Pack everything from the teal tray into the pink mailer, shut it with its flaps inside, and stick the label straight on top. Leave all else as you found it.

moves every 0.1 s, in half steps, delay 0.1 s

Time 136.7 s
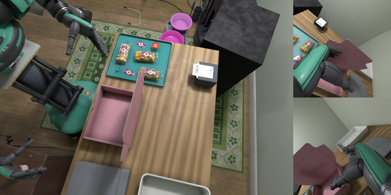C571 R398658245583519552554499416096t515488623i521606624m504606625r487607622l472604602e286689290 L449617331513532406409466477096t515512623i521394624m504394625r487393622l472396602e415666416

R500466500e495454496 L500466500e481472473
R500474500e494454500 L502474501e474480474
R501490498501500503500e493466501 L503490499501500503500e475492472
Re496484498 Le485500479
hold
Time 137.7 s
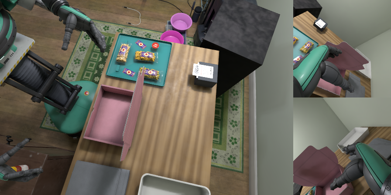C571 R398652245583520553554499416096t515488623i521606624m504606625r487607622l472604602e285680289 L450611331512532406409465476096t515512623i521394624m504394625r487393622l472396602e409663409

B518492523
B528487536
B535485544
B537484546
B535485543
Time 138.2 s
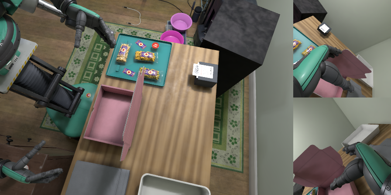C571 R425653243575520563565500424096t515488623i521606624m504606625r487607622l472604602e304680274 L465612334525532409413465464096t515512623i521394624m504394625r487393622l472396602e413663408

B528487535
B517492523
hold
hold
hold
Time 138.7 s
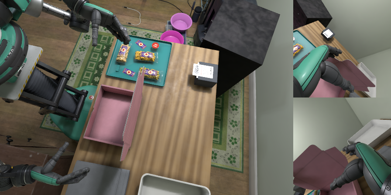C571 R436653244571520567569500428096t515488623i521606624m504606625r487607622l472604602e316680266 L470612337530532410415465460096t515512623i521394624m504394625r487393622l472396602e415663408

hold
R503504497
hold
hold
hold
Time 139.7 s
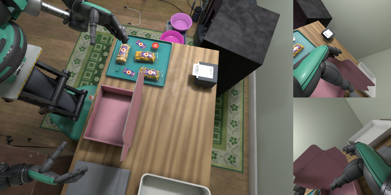C571 R435652244571520567569500427096t515488623i521606624m504606625r487607622l472604602e316680266 L470611337530532410415465460096t515512623i521394624m504394625r487394622l472396602e415663408

Li502500500m501500500r501546492l502524507
Li502500500m502500500r502561468l506556494
Lr502548450l507560465
Lr502520459l504536454
Ll501508468
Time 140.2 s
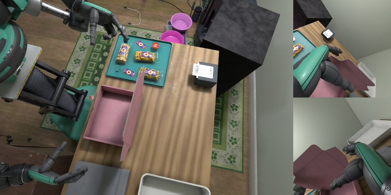C571 R435652244571520567569500427096t515488623i521606624m504606625r487607622l472604602e316680266 L470611338530532410415465460096t515512623i523394624m506394625r490460576l479462574e415663408

Ll500499486
Rt500501500i500499500m500499500r500499500l500499500 Lt500499500i500503501m500501500r500499494
Rt500506501i500494501m500493500r500493500l500495503 L502508505t500494501i500510501m500507500l501500497
R501504498499502502500t500512501i500489501m500488500r500488500l500492504 L507514514503500499500t500489501i500514501m500512500
R502508496496504505500t500515501i500486501m500488500r500488500 L514526529506498500500t500485501i501512500m500512500r500500499
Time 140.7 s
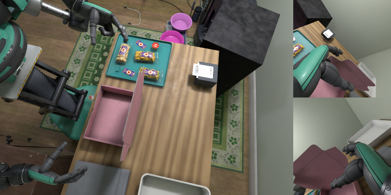C571 R435653243572521567568500427084t515497624i521596626m504597625r488597622l472598606e316680266 L471613339530533410415466459084t515504624i523407626m506403625r490459566l479461560e414664409

R502508496494504508500t500513500i500488500m500488500r500488500l501493503 L523538544511498500500i501504500m500511500
R502510496491504511500t500512500i500489500m500488500r500488500l500493503 L530552560515498500500t500495500i500503500m500505500
R502512494491506511500t500513500i500489500m500488500r500488500l500489503 L536562571518498499500t500497500m500501500
R502514494490508513500t500513500i500488500m500488500r500488500l500486501 L538568576517496501500t500491500i500506500m500503500r500500498l500500499
R503514493490508513500t500510500i500489500m500488500r500488500l500488500 L540568577517496501500t500499500i500500499m500501500r500501500l500499500
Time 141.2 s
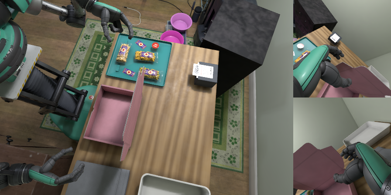C571 R436656242572533561564501423045t515517624i521577626m504578625r488578622l473581609e316679264 L479627356532544416416472453064t515491624i524414626m506411625r490460565l479461559e406667420

R503514493490508513500t500504500i500497500m500498500r500494500l500493499 L540568577518496499500t500502500i500499500l500500501
R503514493490508513500t500497500i500499500m500499500r500499500l500499500 L540568577518496499500r500500501l500500501
R503514493489508515500t500502500i500498500m500497500r500498500l500496500 L542570578520496499500
R503512493489508515500t501512498i500492499m500495499r500498500l500497500 L542568578520496499500
R503514493490508513500t500501500i500499500m500499500r500499500l500499500 L540568577518496499500
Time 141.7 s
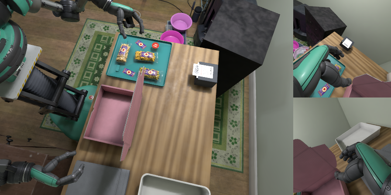C571 R437659240571546553559502419035t515522624i521571625m504572625r488572622l472575609e317678261 L489643374534556424417480448069t515495624i524411626m506411625r490460566l479461560e396669431

R503514493490508513500t500499500i500501500m500499500l500499500 L538568576518496499500e473494534
R505514493490508513500t499497500i500502500r500499500 L540568577518496499500e476490531
R505514493490508513500r500499500 L540568577520496499500
R505514493490508513500 L540568577518496499500
R503516493489508515500 L540570577518496499500
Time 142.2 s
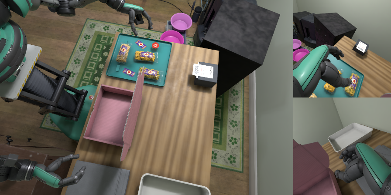C571 R438663237568559543553501415034t515522624i521571625m504571625r488572622l472574609e320678258 L500662396537567436419490443069t515495624i524411626m506411625r490460566l479461560e390667438

R503514493490508513500t500500501 L541570575518496499500
R503514493490506513500 L539570574520494499500
R503514493493506512500 L535574568517496501500
R503510493494506510500 L530578558513496499500
R502508496494506508500 L522578541509498499500
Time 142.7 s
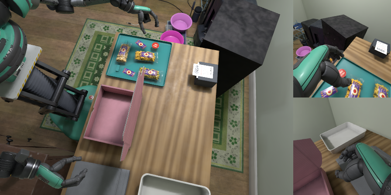C571 R438666235564569535547500412034t515522625i521571625m504571625r488572622l472574609e323677255 L509681413539575447420498439069t515495624i524411626m506411625r490460566l479461560e389666439

R501506498 L514574525507498499500
R501504498497500503500 L505558513504498500500
L500544504
L500526500
hold
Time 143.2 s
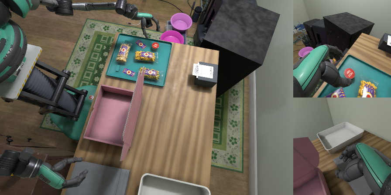C571 R438667235562571533547500412034t515522625i521571625m504571625r488572622l472574609e324677254 L511692416539577449421500439069t515495624i524411626m506411625r490460566l479461560e388668437

hold
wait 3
R500504500
hold
hold
hold
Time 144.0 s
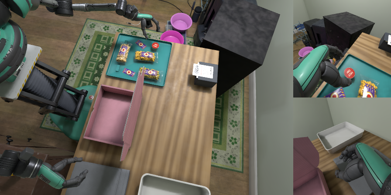C571 R438667235562571533547500412034t515522625i521571625m504571625r488572622l472574609e324677254 L511692416539577449421500439069t515495624i524411626m506411625r490460566l479461560e388668437

L503516497
L510532491t500495500i500502500m500502500r500500499l500500499
L518554483t500498500r500500499
L522566479t500497500
L520568478t500493500i500504500m500504500r500499498l501500498e517508475
L516558481t500500499i500499500m501500500r500500501l501500500
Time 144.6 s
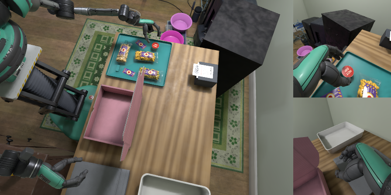C571 R438667235562571533547500412034t515522625i521571625m504571625r488572622l472574609e323677254 L515705412539577449421500439062t515490625i524414626m506414625r490460565l479461559e391671432

L512544487t500496500i500502500m500503500r500500501
L508536490t500499500i500502500m500503500l500500501
L505524493t500492500i500509500m500509500
L503514497t500489500i500511500m500512500
L503506499t500489500i500512500m500512500
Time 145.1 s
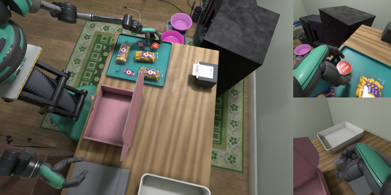C571 R438667235562571533547500412034t515522625i521571625m504571625r488572622l472574609e323677254 L517712409539577449421500439049t515485624i524420626m506421625r490460566l479461559e393672428

Lt500498500i500505500m500504500
Lt500498499i500500499m500500499r500500499
Lt500492498i499501499m500502498r500500497l500500498
Lt501489498i499503499m500503498l501500497
Lt500491499m500504499r500500497
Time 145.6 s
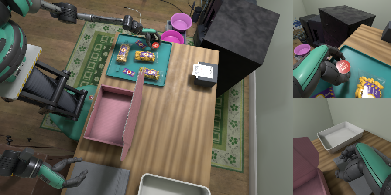C571 R438667235562571533547500412034t515522625i521571625m504571625r488572622l472574609e323677254 L517712409539577449421500439039t515479624i523425625m506426625r490460563l479461558e393672428

Lt500491499i500506499m500506499r500500497l501499497
Lr500500497
L500500500t501491498i500506499m500507499r500500497l500500498
L500494500t501490498m500506499r500500497l500500498
L500486500
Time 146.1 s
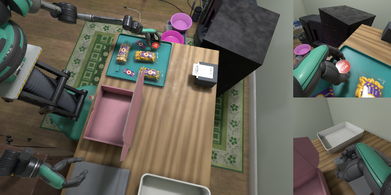C571 R438667235562571533547500412034t515522625i521571625m504571625r488572622l472574609e323677254 L517712409539577449421500439038t515479624i524426625m506427625r490460559l479460554e393672428

L498474499i499505500r500499498l500499498
L499460497
L497444490
L497432486r499499499l500499499
L497430481
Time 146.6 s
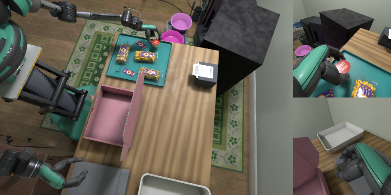C571 R438667235562571533547500412034t515522625i521571625m504571625r488572622l472574609e323677254 L516698407539577449421500439038t515479624i523426626m506427625r490459557l478459552e393671430

L497434481
L496450483r500498499
L497466490
L500486496
hold
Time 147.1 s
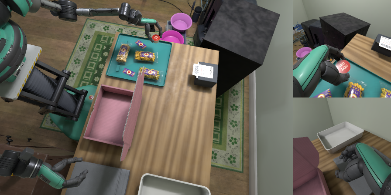C571 R438667235562571533547500412034t515522625i521571625m504571625r488572622l472574609e323677254 L516688404539577449421500439038t515479624i523426626m506427625r490457556l478458551e395669430

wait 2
L498502499
hold
L496502494
L489500485
L477500467500498500500
L462498450500496500500e478518491
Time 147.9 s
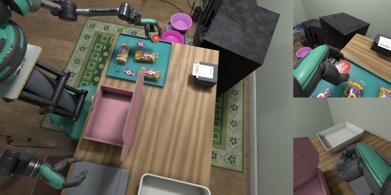C571 R438667235562571533547500412034t515522625i521571625m504571625r488572622l472574609e323677254 L514688401539577449421500438038t515479624i523426626m506427625r490457556l478458551e393671430

L448498431500494500500e470524483
L437498416498492499500e468530474
L432498407498492499500e465532464
L429498404500492500500e467530459
R500502500 L431496405500492500500e471528456
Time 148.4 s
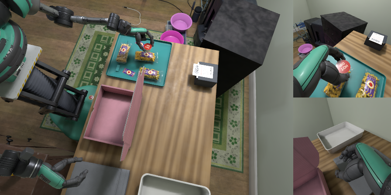C571 R438667235562571533547500412034t515522625i521571625m504571625r488572622l472574609e324677254 L500688383543576452425500434038t515479624i523426626m506427625r490457556l478458551e385678422

L431498405500492500500e474526453
L430500407500492500500e475524451
L430496407500492500500e476520447
L433498405500492500500e480518442
L438498403497494501500e490514444
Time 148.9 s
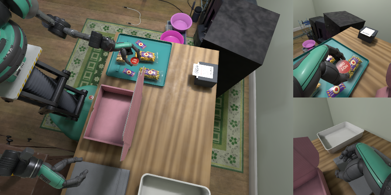C571 R438667235562571533547500412034t515522625i521571625m504571625r488572622l472574609e324677254 L482686360547576455430500428038t515479624i523426626m506427625r490457556l478458551e378684409

L452500400497494501500e519504458
L471502397500492500500e554490468
L491506395500492500500e579478465
L510508392500492500500e588472449
L523510391499492502500e572472424
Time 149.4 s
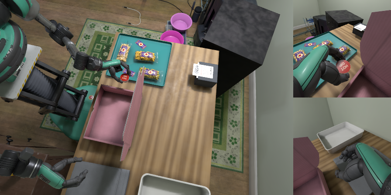C571 R438667235562571533547500412034t515522625i521571625m504571625r488572622l472574609e324677254 L475687331550576459437500423038t515479624i523426626m506427625r490457556l478458551e391681399

L528510390500492500500e550472404
L526518400500490500500e531472403
L521534416500488500500e529468419
L517556438499486502500e532468444
L513572462497484501500e531470465
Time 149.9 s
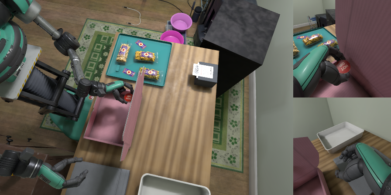C571 R438667235562571533547500412034t515522625i521571625m504571625r488572622l472574609e324677254 L481693308554576465445501417038t515479624i523426626m506427625r490457556l478458551e401674377

L509582484499488502500e527478483
L504580495500492500500e523482496
L502568501e521486502
L501550503e517488505
L499532502t500495499i500503499m500503499e514490503
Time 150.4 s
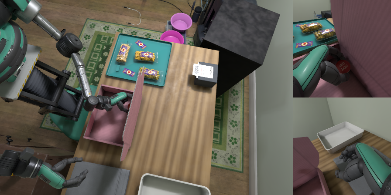C571 R438667235562571533547500412034t515522625i521571625m504571625r488572622l472574609e324677254 L482710306557576469451501413038t515479624i523426626m506427625r490457556l478458551e406669375

L498518499t501500500i500501500m500501500e511490505
L500508500t500501500i500499500m500499500e509494504
Lt500501500i500498500m500498500
Lt500501500i500497500m500497500
Lt500502500i500497500m500497500
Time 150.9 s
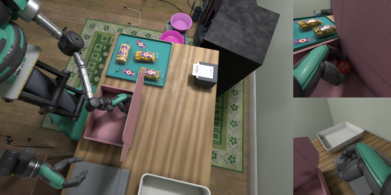C571 R438667235562571533547500412034t515522625i521571625m504571625r488572622l472574609e324677254 L482713306557576468451500413042t515482624i524424625m506424625r490457556l478458551e408668376

Lt500507500i500493500m500493500r500502503l500501501
Lt500507500r500503504l501502505
Lr500502506l500501504
L500504500l500501503
Lm500499500l500500502
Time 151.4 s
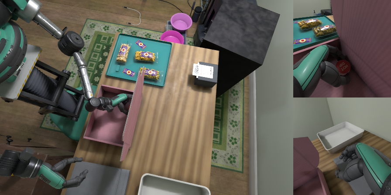C571 R438667235562571533547500412034t515522625i521571625m504571625r488572622l472574609e324677254 L482713306556576468451500413056t515488624i524418625m506418625r490460561l478460555e408668376

Lr500500502
Lr500500502l501500502
Lr500500502
Lr500500502l500500502
Lr500500502
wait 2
L497496501l501501501
L494488504
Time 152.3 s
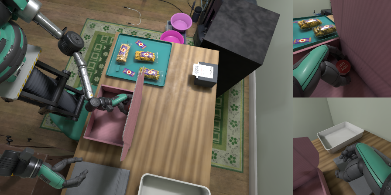C571 R438667235562571533547500412034t515522625i521571625m504571625r488572622l472574609e324677254 L482713306556576468451500413057t515489624i524417625m506417625r490460566l478460559e408668376

L489474506
L486458507
L485440505
L485428505
L487426499e517486507
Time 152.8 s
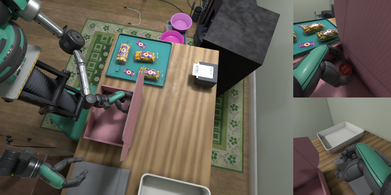C571 R438667235562571533547500412034t515522625i521571625m504571625r488572622l472574609e324677254 L479702307556576468451500413057t515489624i524417625m506417625r490460566l479461560e409668380

L492434499
L496450498
L496466498
L498484499
hold
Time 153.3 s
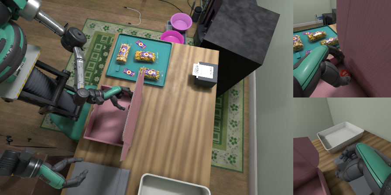C571 R438667235562571533547500412034t515522625i521571625m504571625r488572622l472574609e323677254 L477688307556576468451500413057t515489624i524417625m506417625r490460566l479461560e411666380

L500502500
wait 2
Lt500501500i500499500
Lt500506501i499493501m500496500r500501505l500500501
Lt500514501i498485501m499489501r499499525l501502514
Lt500519500i498484500m498482501r496473550l499490538
Lt500516498i498486498m498482500r497442548l493458546
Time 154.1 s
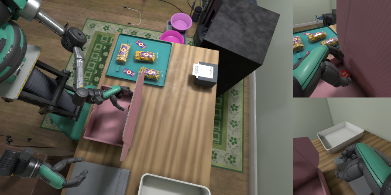C571 R438667235562571533547500412034t515522625i521571625m504571625r488572622l472574609e324677254 L477688307556576468451500413084t515503625i522402626m505406626r489457596l480463578e411666380

Li499492498m499488499r499442527l491438527
Lt500504499r501466506l495450504
Lr501484498l499474493
Lr500491498l500489495
L500502506t500496501i500504501m500505500r500500498l500499500
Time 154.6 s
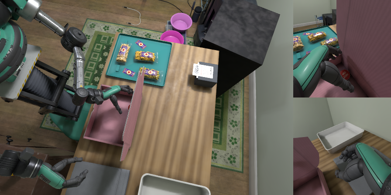C571 R438667235562571533547500412034t515522625i521571625m504571625r488572622l472574609e324677254 L477688307556576468451500413096t515512623i521394624m504394625r488396622l472398603e411666380

L498500514500504500500l500502501
L494496530500512500500t500495501i500504501m500505500
L490492546499518502500t500494502i500503501m500499500
L486490566501524503500t500499500i500501500m500501500e503508598
L486486583502530501500e499500623
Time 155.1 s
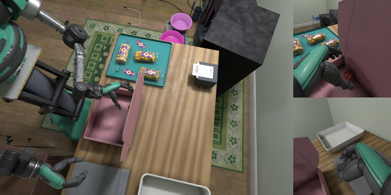C571 R438667235562571533547500412034t515522625i521571625m504571625r488572622l472574609e324677254 L475686316552577462441500419091t515505625i521400626m504398625r488400621l472400604e412668393

L481484594502534501500e491492639
L482482596500536500500e481482641
L481484588499534502500e475472630
L485486574502528501500e474466610
L488490556502520501500e479466582
